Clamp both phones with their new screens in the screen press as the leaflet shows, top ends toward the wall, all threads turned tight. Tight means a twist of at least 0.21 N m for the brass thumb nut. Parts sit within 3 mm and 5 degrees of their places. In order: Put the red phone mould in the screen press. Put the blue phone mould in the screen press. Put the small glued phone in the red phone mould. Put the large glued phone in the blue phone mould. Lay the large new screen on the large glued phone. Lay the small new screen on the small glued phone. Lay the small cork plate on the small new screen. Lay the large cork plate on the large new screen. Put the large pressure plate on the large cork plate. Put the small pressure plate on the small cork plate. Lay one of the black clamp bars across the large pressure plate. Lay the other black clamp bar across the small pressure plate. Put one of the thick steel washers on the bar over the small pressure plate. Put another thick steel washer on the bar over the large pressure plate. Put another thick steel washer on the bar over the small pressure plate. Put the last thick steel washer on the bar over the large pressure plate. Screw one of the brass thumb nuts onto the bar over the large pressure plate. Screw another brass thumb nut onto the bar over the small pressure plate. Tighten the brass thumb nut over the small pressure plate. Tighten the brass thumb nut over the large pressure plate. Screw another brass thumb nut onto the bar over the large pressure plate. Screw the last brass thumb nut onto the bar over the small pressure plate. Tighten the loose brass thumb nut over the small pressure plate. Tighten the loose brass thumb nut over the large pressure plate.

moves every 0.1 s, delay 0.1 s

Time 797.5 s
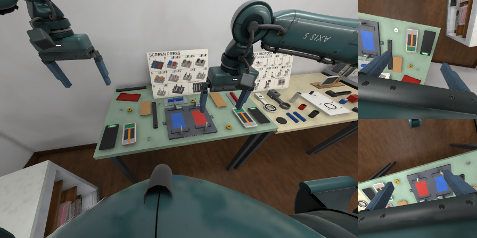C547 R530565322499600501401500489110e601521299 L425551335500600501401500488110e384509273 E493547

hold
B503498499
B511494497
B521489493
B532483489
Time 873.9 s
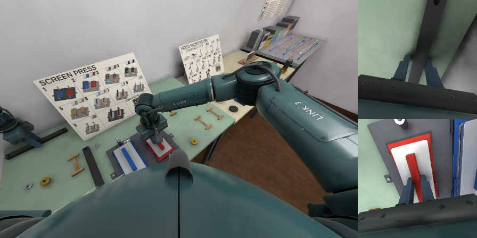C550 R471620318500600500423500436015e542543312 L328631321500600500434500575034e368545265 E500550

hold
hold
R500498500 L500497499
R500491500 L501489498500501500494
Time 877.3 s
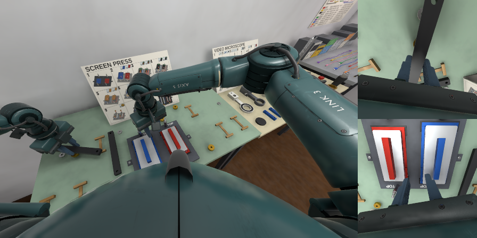C550 R471604318500600500423500436033e544534312 L387618306500600500510500600025e362540239 E500550

B503493579
B503493580
B504493580
B504494578
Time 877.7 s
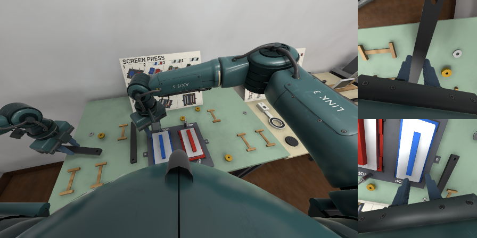C550 R471604318500600500423500436033e542534314 L387618306500600500510500600025e362540235 E500550

B503494574
B503494568
B502494562
B502495556
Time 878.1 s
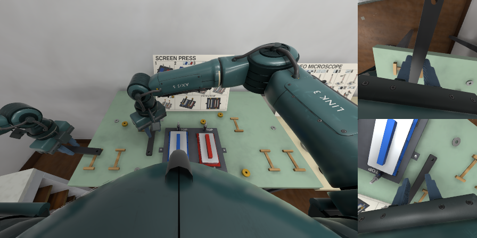C550 R471604318500600500423500436033e545534312 L387618306501600500510500600025e362540239 E500550

B502496548
B502497539
B501498529
B501498518
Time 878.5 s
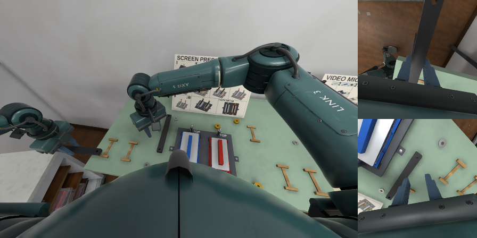C550 R471604318500600500423500436033e545534312 L387618306500600500510500600025e362540239 E500550

hold
hold
hold
hold
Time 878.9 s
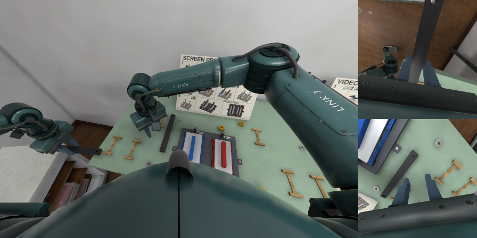C550 R471604318500600500423500436033e544534312 L387618306500600500510500600025e362540239 E500550

R502503501500505500500
R504508503500512500500
R507514504500521500500
R510518506500528500500
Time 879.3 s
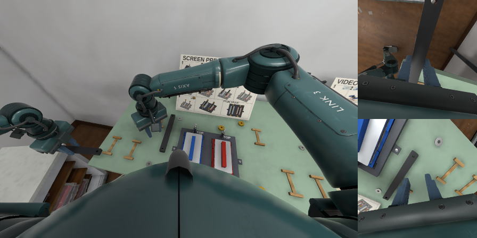C550 R472605319500600500418500443033e545535312 L387618306500600500510500600025e362540239 E500550

R511520507500531500500
R511521507500533500500
R511521507500533500500
R511521507500530500500
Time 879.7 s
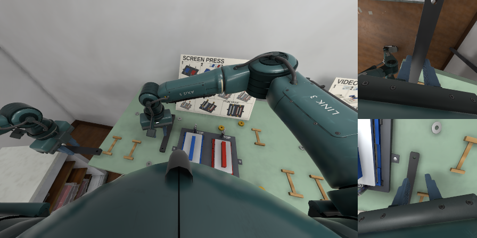C550 R476614322500600500401500484033e548539313 L387618306500600500510500600025e362540239 E500550

R508518505500523500500
R505513503501515500500
R503507502501508500500
hold
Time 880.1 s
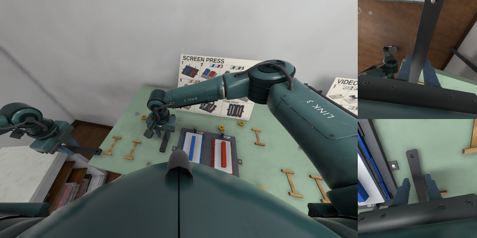C550 R480622324500600501402500521033e550543313 L387618306500600500510500600025e362540239 E500550

hold
hold
R501501505
R503504513
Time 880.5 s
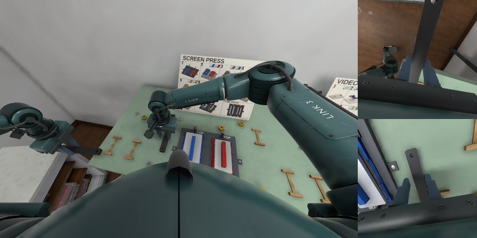C550 R480622324500600501402499522033e551543313 L387618306500600500510500600025e362540239 E500550

R504507522499499500500
R505510527
R505512524500499500500
R504514518
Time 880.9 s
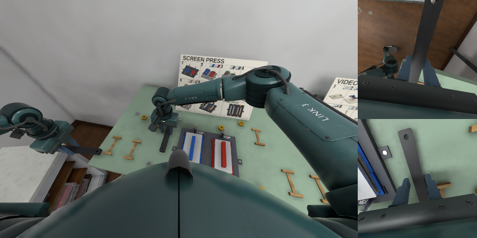C550 R482625334500600500402500521033e550545312 L387618306500600500510500600025e362540239 E500550

R502513510
R500510504
R500505501
hold
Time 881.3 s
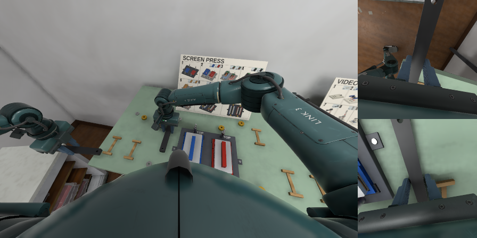C550 R483630338500600500402500521033e549549312 L387618306500600500510500600025e362540239 E500550

hold
hold
R500500500500500500486
hold
hold
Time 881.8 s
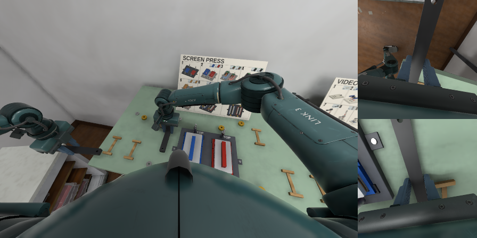C550 R483630338500600500402500521025e549549312 L387618306500600500510500600025e362540239 E500550

hold
R500495499
R500486499500500500494
R502473499
R506461497
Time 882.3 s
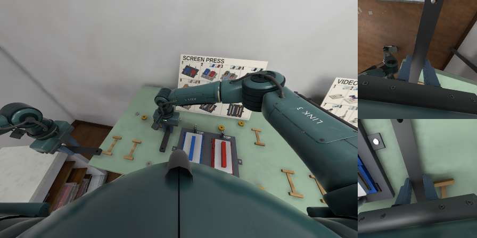C550 R483628337500600500402500521025e549548312 L387618306500600500510500600025e362540239 E500550

R514458492
R524461486
R534471480
R540484477e544480493
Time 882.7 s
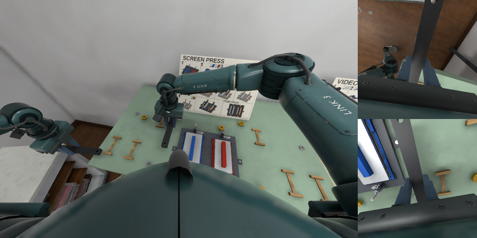C550 R489611334499600501402499521025e559537313 L387618306500600500510500600025e362540239 E500550

R544493475e545485490
R545498474e546492487
R545500473
R545501474
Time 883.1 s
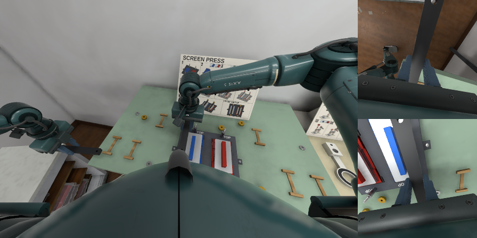C550 R507606323499600501402499521025e578531309 L387618306500600500510500600025e362540239 E500550

R545501474
R545501474
R544501474500501499500
R543501474
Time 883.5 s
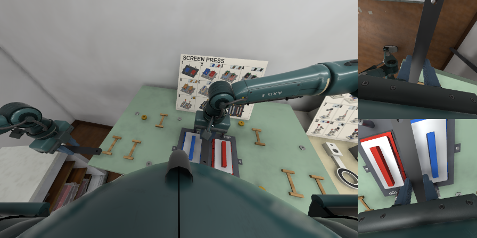C550 R527607312499600501402499521025e597530299 L387618306500600500510500600025e362540239 E500550

R536503478e534499470
R526506485
R514506492
hold
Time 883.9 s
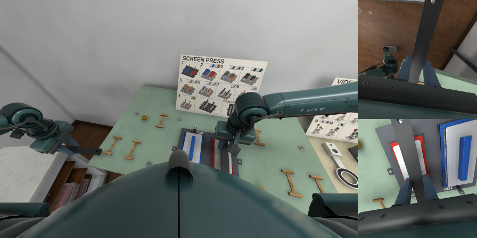C550 R542609303500600501402499522025e612531287 L387618306500600500510500600025e362540239 E500550

R501500499
hold
hold
R500501501
R500502501
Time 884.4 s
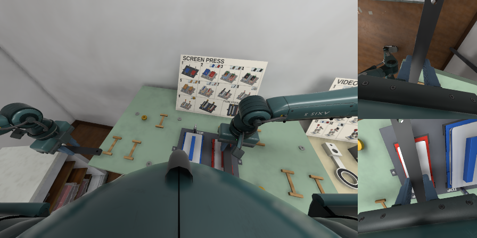C550 R543609302500600501402500522025e613532285 L387618306500600500510500600025e362540239 E500550

R500503500
R500505500
R500505500
R500505500
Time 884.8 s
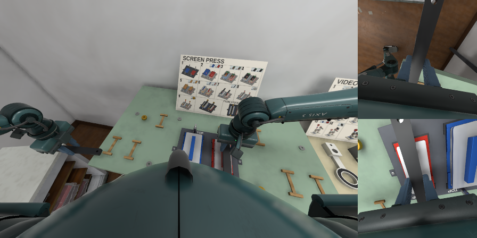C550 R543611302500600501402500522025e613532286 L387618306500600500510500600025e362540239 E500550

R500505500
R500504500
R500504500
R500505500
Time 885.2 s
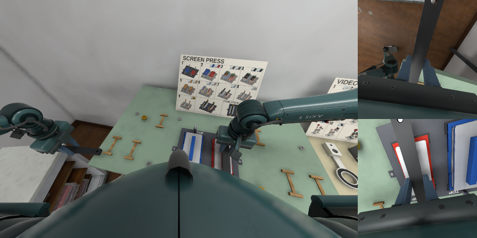C550 R543613302500600501402500522025e612533286 L387618306500600500510500600025e362540239 E500550

R500505500
R500504500
R500504500500500501500
R500504500
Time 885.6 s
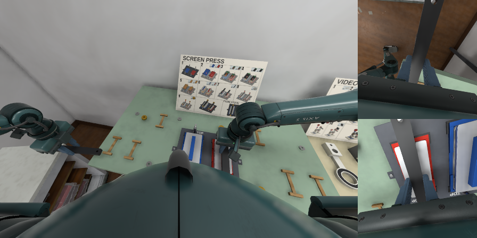C550 R543615302500600501402500522025e612535286 L387618306500600500510500600025e362540239 E500550

R501503500
hold
hold
hold
R500500499500500500512
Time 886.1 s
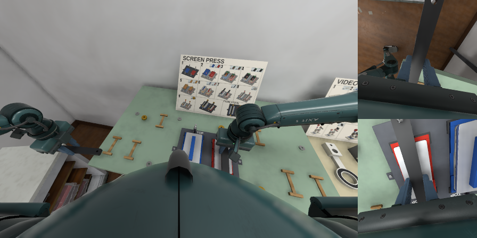C550 R544617302499600501402499522025e612535286 L387618306500600500510500600025e362540239 E500550

hold
hold
hold
R500495500 L506499500500502500500
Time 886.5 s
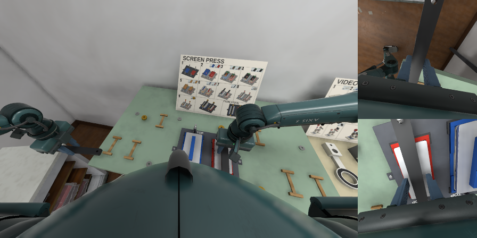C550 R544617302499600501402499522037e612535286 L387618306500600500510500600025e362540239 E500550

R501486501 L516497500500506500500
R510478502 L530496501500512500500
R524474503500502499500 L543494501500517500500
R537480504500503499500 L551492501500520500500
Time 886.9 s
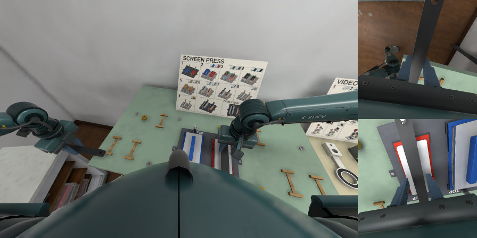C550 R545611302499600501402499522037e615533283 L394618306500600500519500598025e362540241 E500550

R546492506500503500500 L553492501500520500500
R551502506500504500500 L555493501500521499500
R551507506500504500500 L554493502500521499500
R550509506500504500500 L553493502500521500500e516497547
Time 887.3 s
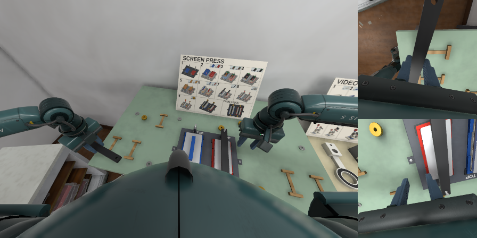C550 R564606304500600501404499527037e625534265 L416614306500600500548500588025e364541255 E500550

R550510506500504499500 L554492502500521500500
R550510507500504499500 L554492501500521499500
R550509507500504499500 L554493501500521499500
R550509506500503500500 L553493501500520500500
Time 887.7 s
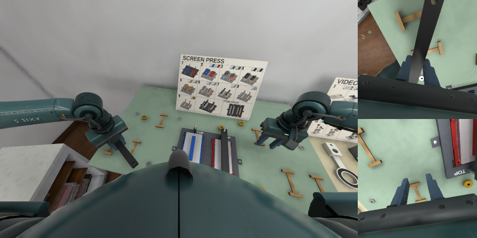C550 R586610307500600501405499532037e630538249 L440611307500600500573500568025e373540276 E500550

R551509506500503500500 L554492502500520500500e541497546
R551509506500504499500 L554492502500521499500e543496541
R550509507500504499500 L554492502500521499500e547496537
R550509506500504500500 L553493502500521499500
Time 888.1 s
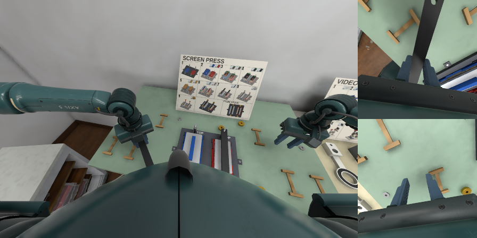C550 R608614310500600501407500537037e631539241 L463608308500600500591500542025e390539296 E500550

R550509506500504500500 L554493502500521500500
R549510506500504499500 L554493501500521500500
R548511507501504499500 L554493501501521499500
R540512505500503499500 L553496502501520499500
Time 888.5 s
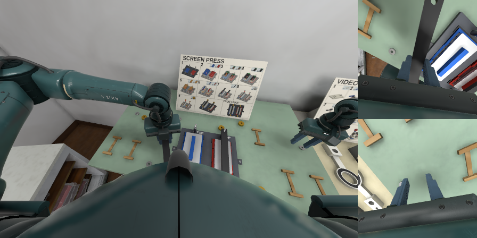C550 R630618312500600500410500543037e631540241 L487605308499600500599501512025e412539308 E500550

R528512503500502499500 L552500502500520499500
R515510502 L542506501500517499500
R506505501 L526513501501510499500
L512514501501505500500
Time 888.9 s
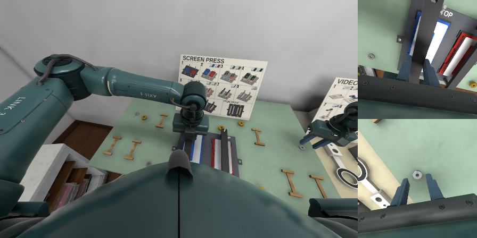C550 R643623313500600501411500546037e631540245 L508605308500600500598500483025e433540313 E500550

L504508500
hold
hold
hold
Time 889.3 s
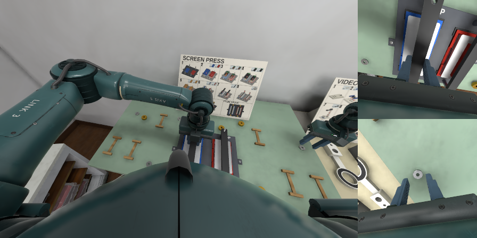C550 R643624314501600501411500546037e631540245 L511609309500600501598500478025e437542313 E500550

L499500501
R500501500 L499502501
R500503500 L499504501
R499505500 L500505500
R499505500 L500505500
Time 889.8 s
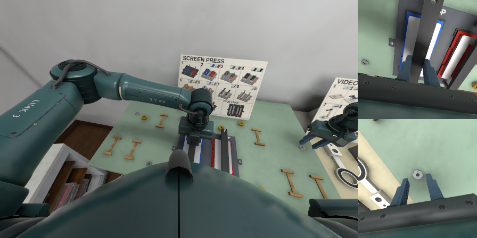C550 R643624314501600501411500546037e631540246 L511610309500600501598500478025e437543313 E500550

R500505500 L500504500
R500506499 L500503500
R500506499 L500503500
R500506500 L500503499
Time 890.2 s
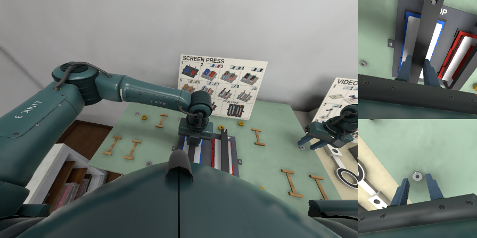C550 R643626314501600501411500546037e631540246 L511611309500600501598500479025e437544313 E500550

R500506501 L500504499
R500505500 L500504500
R500505500 L500504501
R500505500500500501500 L500504500
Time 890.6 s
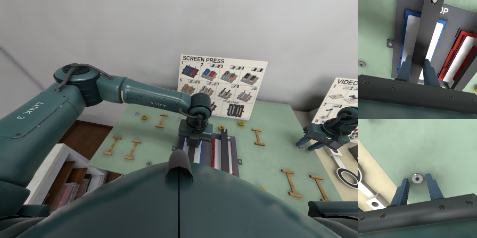C550 R643629314501600501411500546037e630540247 L511613309500600501598500478025e437545313 E500550

R500504500 L500504500
R500502500 L500504500
R500501500 L500504500
L500503500
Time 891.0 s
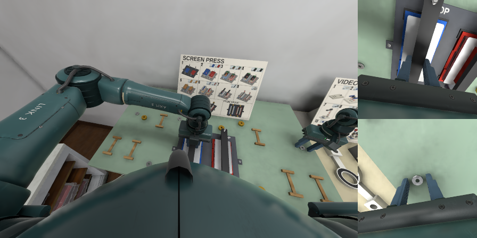C550 R643631314500600501411499546037e630541248 L511615309500600501598500478025e437546313 E500550

hold
hold
R500500500500500500480 L500500500500500500512
hold
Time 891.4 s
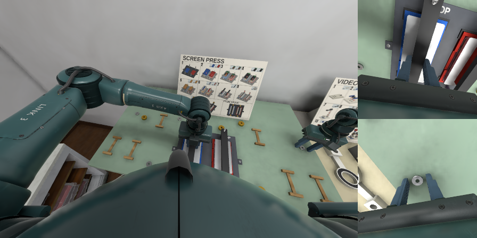C550 R643631314500600501411499546036e630541248 L511616309500600501598500478025e438546313 E500550

hold
hold
L499499500
L499493500
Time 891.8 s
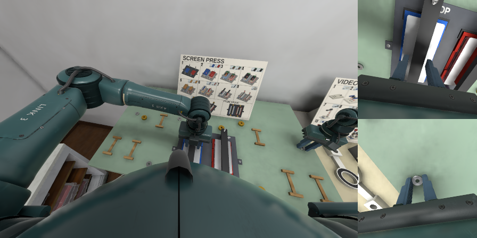C550 R643631314500600501411499546021e630541248 L511616309500600501598500478037e438546313 E500550

R500500500500500500495 L498485500
L489479496e487483501
Re500499501 L476477493e476483500
L465488490e465490497
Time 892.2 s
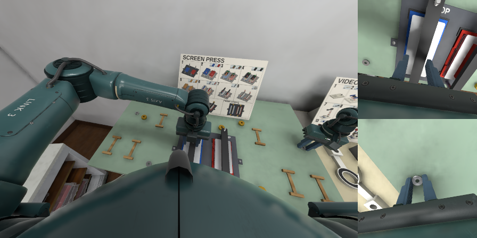C550 R643629314500600501411499546021e630540248 L508608308500600501598500478037e435541313 E500550

Re500496502 L458503488
L455513486499500500500
L456515486
L456519486
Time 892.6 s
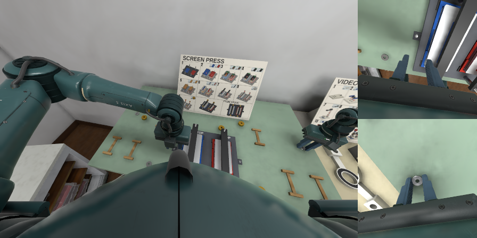C550 R643631314500600501411499546021e630540249 L490610303501600501598500478037e418540310 E500550

L456518487
L458518487
L461519488
L471517491
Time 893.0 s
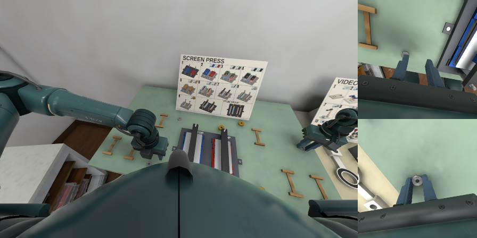C550 R643631314500600501411499546021e630540249 L471618297501600501598500478037e400543303 E500550

L483514495
L492509498
hold
hold
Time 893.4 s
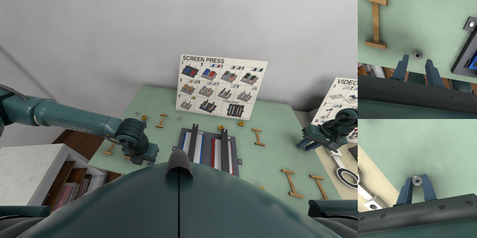C550 R643631314500600501411499546021e630540249 L464624295500600501598500478037e392546297 E500550

hold
hold
hold
L501500501
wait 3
L500504500
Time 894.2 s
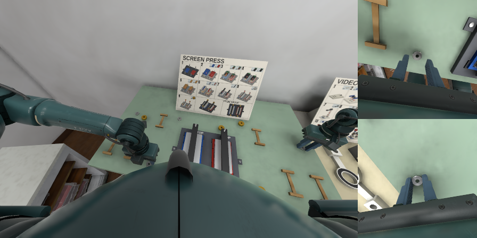C550 R643631314500600501411499546021e630540249 L465623296500600501598500478037e393546297 E500550

L500509500
L500513499
L500515500
L500512500
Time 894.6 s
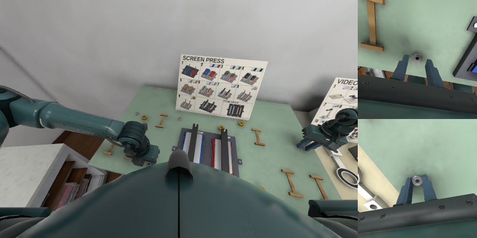C550 R643631314500600501411499546021e630540249 L465628295500600500598500479037e393548297 E500550

L500508500
hold
hold
hold
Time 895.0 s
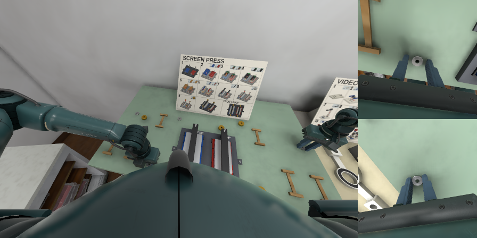C550 R643631314500600501411499546021e630540249 L465631295500600501598500478037e394550297 E500550

L500500500500500500480
hold
hold
hold
hold
